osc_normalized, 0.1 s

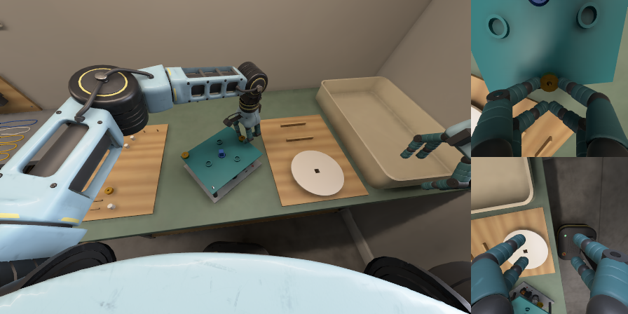R 315 -422 1038, 0 -1 -100, -100 -1 0, 63, tips 19 -40 131, 19 40 131, -19 40 131, -19 -40 131. L 520 -22 897, 1 0 -100, 79 61 1, 19, tips 18 17 131, 19 -18 131, -19 -8 127, -19 6 127. Base. Camera 124 0 1351, 55 3 -84, 4 -100 0

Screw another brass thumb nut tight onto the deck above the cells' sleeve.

[0.000, 0.000, 0.000, 0.000, 0.000, 0.000, -0.15, 0.000, 0.000, 0.000, 0.000, 0.000, 0.000, 0.000, 0.000, 0.000, 0.000, 0.000, 0.000, -0.025, 0.000, -0.001, 0.004, -0.004, -0.353, 0.92, 0.000, 0.000, 0.000, 0.000, 0.000, 0.000, 0.000, 0.000, 0.000, 0.000, 0.000, 0.000, 0.000, 0.000, 0.000]
